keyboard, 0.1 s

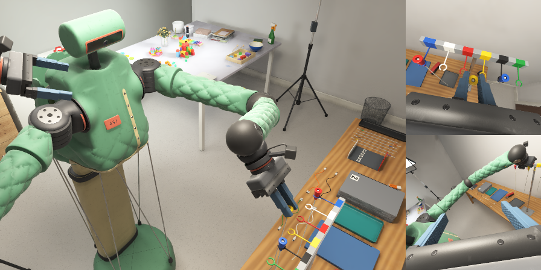R -344 364 697, 84 39 38, 34 18 -92, 110. L 211 608 495, 54 72 -44, -63 1 -78, 18. Camera 2061, 0 61 79, 100 0 0

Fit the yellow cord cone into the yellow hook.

L> a4 f1 s7 x7
